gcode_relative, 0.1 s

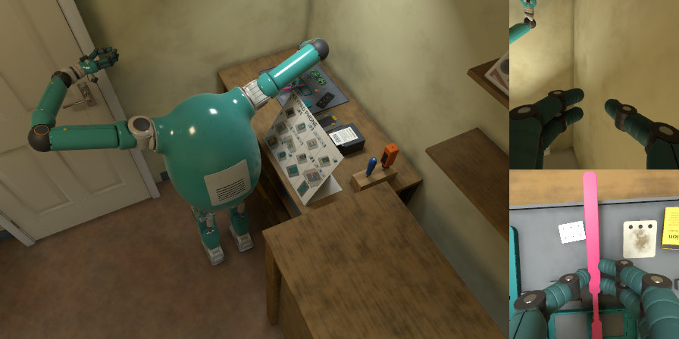R 293 -579 859, 4 27 -96, 100 -6 3, 7, tips 0 -12 145, 12 12 146, -12 12 146. L 438 212 1281, 35 -94 -1, 94 35 -1, 22, tips 0 20 146, 12 -19 147, -12 -19 147. Base. Camera -1017 249 2275, 53 -24 -82, -45 -89 -3

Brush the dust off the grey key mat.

T1 G91 G1 X8.0 Y0.0 Z-0.2 A0.0 B0.0 C0.0 S0.0
